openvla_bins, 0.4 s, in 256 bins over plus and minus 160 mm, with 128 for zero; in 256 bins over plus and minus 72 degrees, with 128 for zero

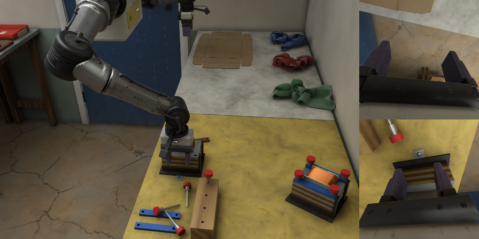R -4 124 1133, 4 84 54, -99 -5 16, 50. L 42 -460 1859, 4 84 54, -13 54 -83, 94. Base. Camera 793, -4 -84 -54

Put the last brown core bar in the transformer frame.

125 102 116 129 136 133 77 128 128 128 128 128 128 255 128 128 128
